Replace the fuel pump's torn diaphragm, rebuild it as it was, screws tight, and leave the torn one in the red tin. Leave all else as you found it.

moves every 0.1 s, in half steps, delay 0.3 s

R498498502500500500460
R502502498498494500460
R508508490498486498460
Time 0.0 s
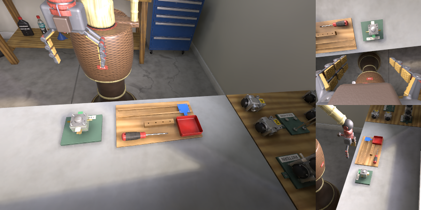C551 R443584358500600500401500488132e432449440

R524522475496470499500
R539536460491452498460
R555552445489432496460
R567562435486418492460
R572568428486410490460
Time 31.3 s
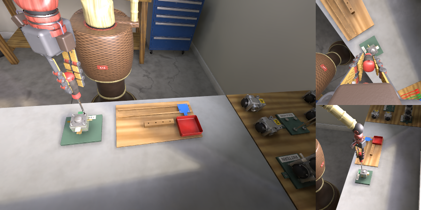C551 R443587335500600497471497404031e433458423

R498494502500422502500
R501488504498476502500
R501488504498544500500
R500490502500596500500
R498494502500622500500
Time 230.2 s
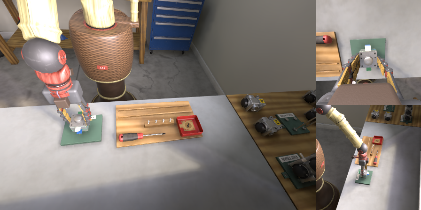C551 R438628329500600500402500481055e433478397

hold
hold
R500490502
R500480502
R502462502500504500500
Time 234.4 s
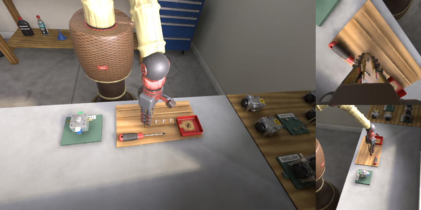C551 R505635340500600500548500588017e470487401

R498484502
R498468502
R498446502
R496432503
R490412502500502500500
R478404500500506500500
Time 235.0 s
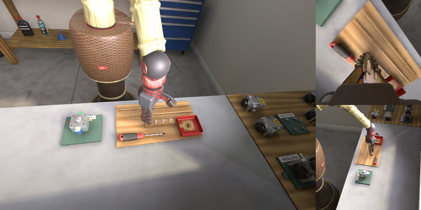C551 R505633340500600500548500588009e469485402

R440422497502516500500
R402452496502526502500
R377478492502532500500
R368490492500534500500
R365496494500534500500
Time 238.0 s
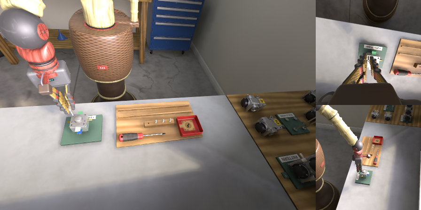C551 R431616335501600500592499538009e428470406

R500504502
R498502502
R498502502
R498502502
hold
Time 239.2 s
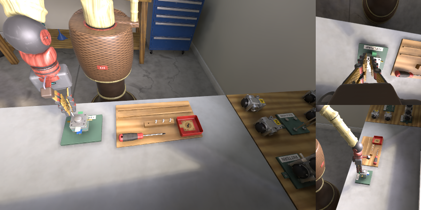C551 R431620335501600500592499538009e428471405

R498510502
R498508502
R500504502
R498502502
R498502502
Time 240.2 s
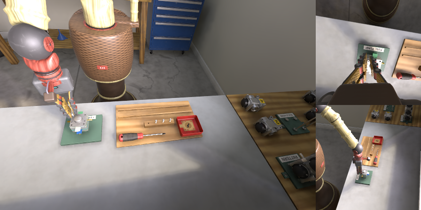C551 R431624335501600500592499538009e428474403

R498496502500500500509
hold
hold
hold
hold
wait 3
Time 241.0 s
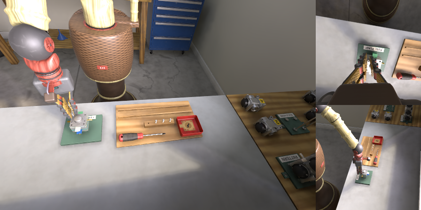C551 R431624335501600500592499538010e429474402

R498494502
R498484502
R502472502498498500500
R521460502498486500503
R543456504500468500500
R582468505500442500500
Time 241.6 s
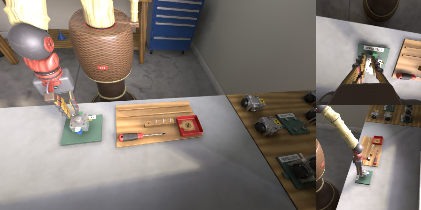C551 R431623335501600500592499538018e428473403

R615488507502420500500
R634498508500406502500
R634498508500404500500
R632496510500404500500
R632496510500404498500
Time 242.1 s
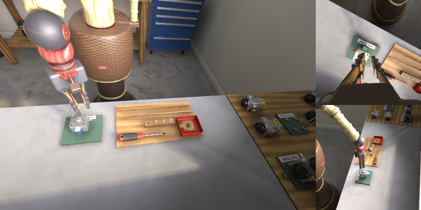C551 R446616336501600500572499569021e436470407

R632496508500404498500
R632498508500404498500
R632498508500404498500
R627502507500408498500
R609514506500420498500
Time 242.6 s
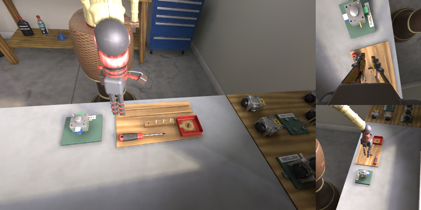C551 R480616337499600500495500600021e453473407

R586532505500436498500
R554552504500460498500
R527562503500478498500
R507554503
R498536502
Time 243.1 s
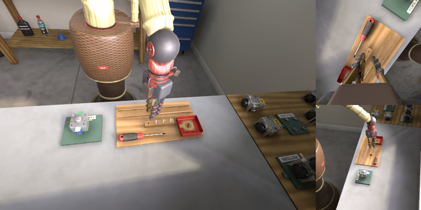C551 R510619339499600500429499570021e469480406

R498514500
hold
hold
R498504500502500498500
R498512498
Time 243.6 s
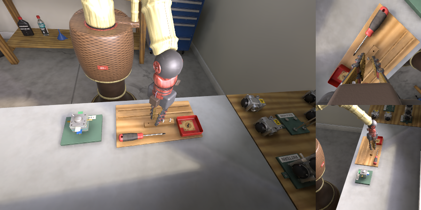C551 R514631339500600500422500563021e473487402

R496516499502500498500
R498512500
R498506502
hold
hold
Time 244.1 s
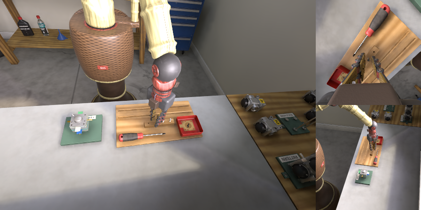C551 R514633339501600501422500563021e473489401

R496496503500500500488
hold
hold
hold
hold
hold
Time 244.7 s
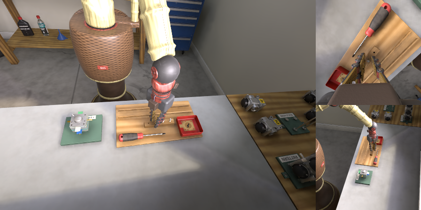C551 R514635339501600501422500563021e474490400

hold
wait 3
R498484502
R498470502
R498450500
R496434501
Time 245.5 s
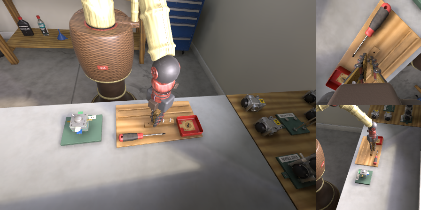C551 R514635339501600501422500563009e474490400

R492414499
R484406499500502500500
R450420493502508500500
R414446485502516500500
R384474477500520500500
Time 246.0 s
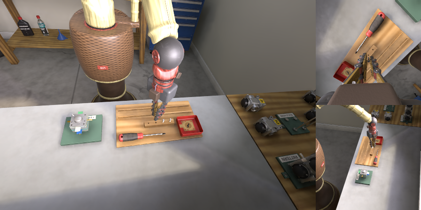C551 R513620339501600501422500563009e471482405

R373488474500522502500
R372494477500522502500
R374494478498522502500
R374494478498522502500
R372494477500522502500
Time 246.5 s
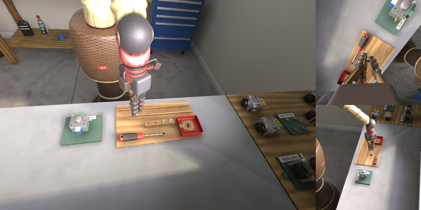C551 R489610333502600501433500574009e457473407

R372494477500522502500
R372496477498522502500
R374494476498522502500
R378496478498522502500
R401506482498516502500
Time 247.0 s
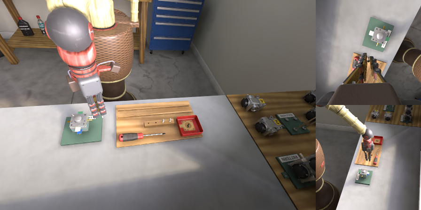C551 R457610327501600501448500586009e442471405

R431520488500512502500
R464526494
R487524498
R498514502498500502500
hold
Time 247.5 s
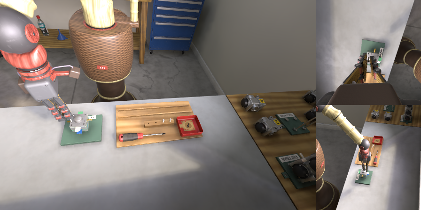C551 R433612322501600500462500592009e430473402

hold
R500496502
hold
hold
R500498502
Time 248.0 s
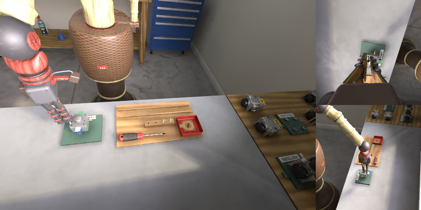C551 R432615322500600500462500593009e429475400

hold
R500498502
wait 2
R498500500502500498500
R498502500
R498504500502500498500
R498502500
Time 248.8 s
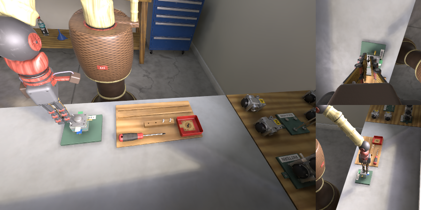C551 R432615322500600500462500593009e430475400

R498500502
R498500502
R498504502
R498506500
R498506500
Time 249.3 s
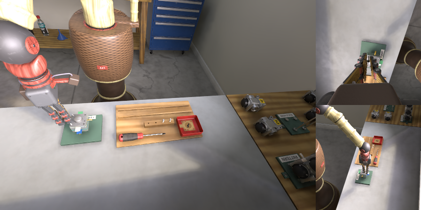C551 R432617322501600501462499593009e429476399

R498504502
R499502504
R498502502
R500502502
R500502502
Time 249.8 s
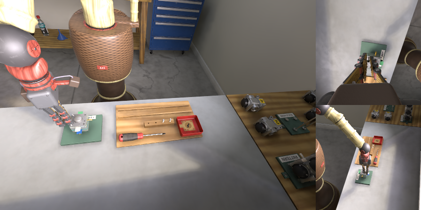C551 R432618321501600501462500593009e429477398

hold
R498498502
hold
hold
hold
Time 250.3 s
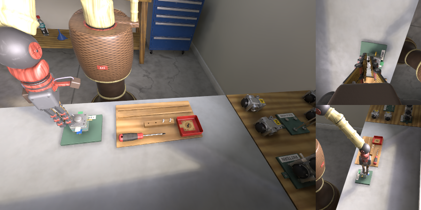C551 R432620322501600501462500593009e429478397

hold
R498496502
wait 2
R498504502
R498510502
R498512502
R498510500
R498506502
R498504502
R500500502
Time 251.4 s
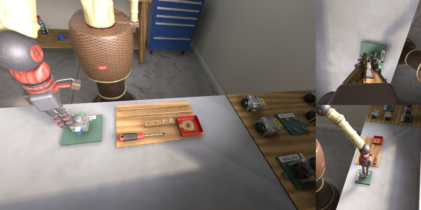C551 R432622322501600501462499593009e429479396

R500502502
R500502502
R498502502
hold
hold
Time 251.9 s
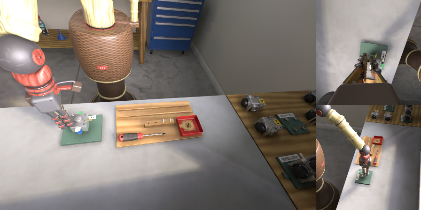C551 R432623322502600501462500593009e429480396

hold
R498496502500500500509
hold
hold
hold
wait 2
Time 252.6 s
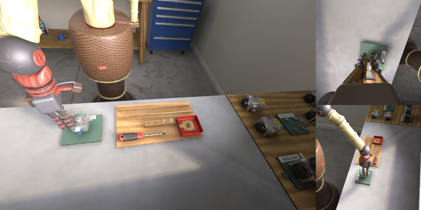C551 R432624322501600501462500593010e429480395

R500490502
R500480502
R509466504500494500500
R526456507500486500503
R557460514500472500500
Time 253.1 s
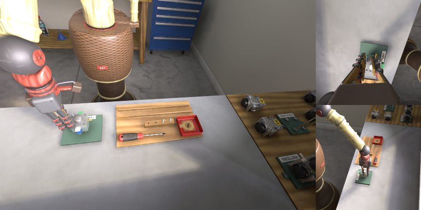C551 R432623322501600501462499593018e429480396

R595478521500456500500
R621492527500444500500
R629498527500438500500
R629498527498438500500
R627498528500438500500
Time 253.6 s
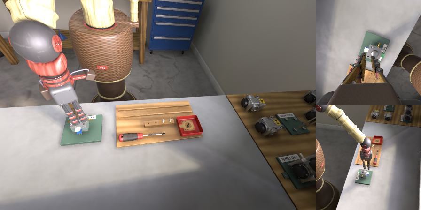C551 R446616325501600501441500581018e435475400

R627496528500438498500
R625496526500438498500
R625496528500438498500
R627498528500438498500
R627496526500438498500
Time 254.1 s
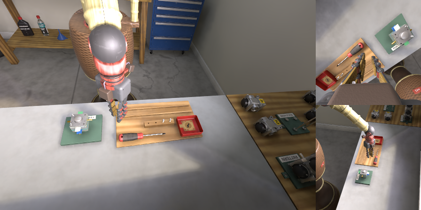C551 R479616331499600501408499538021e451475403

R625498528500438498500
R612508524500444498500
R591526520500454498500
R562544515500468498500
R536556508499482496500
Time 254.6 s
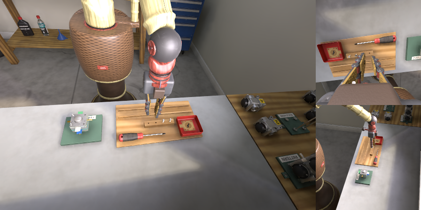C551 R512616338499600500401499484021e468479406

R513556504
R500544502500498498500
R498524502
R498508502
hold
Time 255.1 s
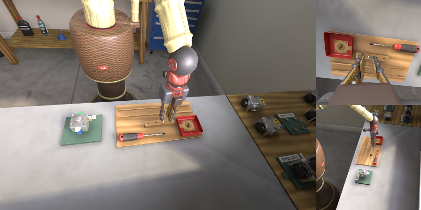C551 R524629341500600500407500464021e478488404

hold
hold
R498496500
hold
R498494500
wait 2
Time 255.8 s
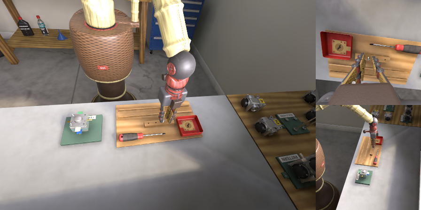C551 R524632341500600500407500464021e479490403

hold
R498504500
R498510500
R496514501502500500500
R498510500
hold
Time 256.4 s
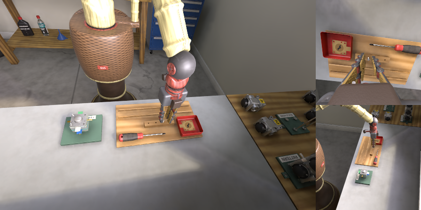C551 R524631340500600500407500464021e479490403

hold
R496496503500500500488
hold
hold
hold
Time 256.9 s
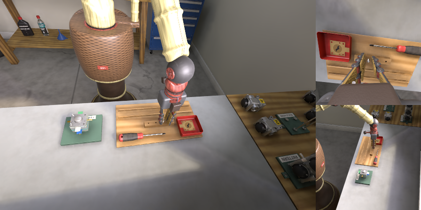C551 R524635340500600501407500464021e479492401

hold
hold
hold
R498496502
hold
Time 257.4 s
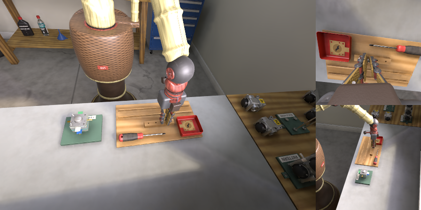C551 R524635340500600501407500464009e479492401

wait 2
R498484502
R498470502
R498450500
R496436503
R494416499
R484408499
R452420493
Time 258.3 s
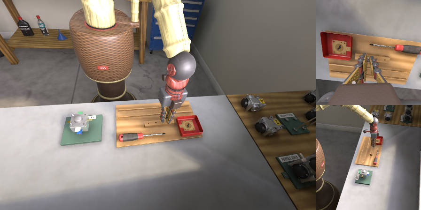C551 R524631340500600501407500464009e478489403

R418444485
R390470477
R380486475
R374494476500498502500
R376494476
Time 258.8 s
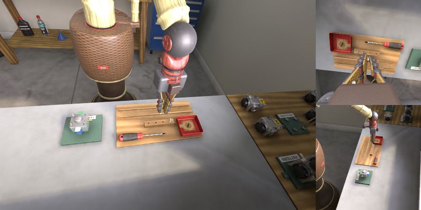C551 R516612338500600501407500464009e469478408

R376494476
R374494478498498500500
R374494476
R375494474
R376494476
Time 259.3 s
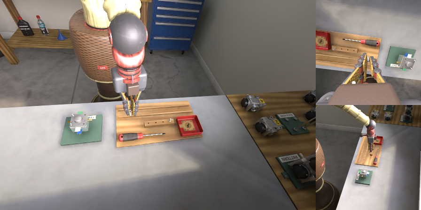C551 R485610332500600501407501463009e454473406

R382496477
R405506483498498502500
R433520488
R466526494
R488524500
